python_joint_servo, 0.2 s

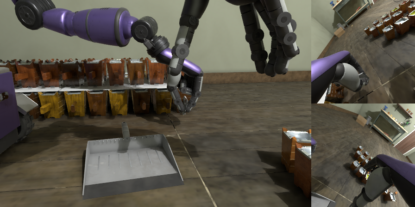R joints 58 15 -50 88 9 -76 49, 901 -104 294, 0 0 -100, 100 0 0, 168, tips 26 -18 216, 37 182 218, 7 183 219, -22 184 213, -49 181 180. L joints 43 12 -27 70 3 -50 28, 915 265 98, 1 0 -100, -100 -2 -1, 0, tips 28 -69 215, 29 -94 217, 12 -79 110, -18 -75 98, -39 -73 89. Torso joints 92. Camera 713 -553 333, 10 96 -25, 99 -10 -1
right.servo_j([1.005, 0.265, -0.876, 1.535, 0.159, -1.321, 0.856])
right.gripper.move(0.168)
right.move_thumb(0.026, -0.018, 0.216)
right.move_index(0.037, 0.182, 0.218)
right.move_middle(0.007, 0.183, 0.219)
right.move_ring(-0.022, 0.184, 0.213)
right.move_little(-0.049, 0.181, 0.180)
left.servo_j([0.752, 0.204, -0.478, 1.218, 0.048, -0.881, 0.496])
left.gripper.move(0.000)
left.move_thumb(0.028, -0.069, 0.215)
left.move_index(0.029, -0.094, 0.217)
left.move_middle(0.012, -0.079, 0.110)
left.move_ring(-0.018, -0.075, 0.098)
left.move_little(-0.039, -0.073, 0.089)
torso.move(0.092)

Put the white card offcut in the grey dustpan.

right.servo_j([1.004, 0.265, -0.877, 1.534, 0.159, -1.320, 0.856])
left.servo_j([0.744, 0.206, -0.502, 1.248, 0.021, -0.912, 0.526])
left.move_thumb(0.030, -0.095, 0.205)
left.move_index(0.033, -0.069, 0.207)
left.move_ring(-0.018, -0.076, 0.097)
left.move_little(-0.038, -0.074, 0.089)
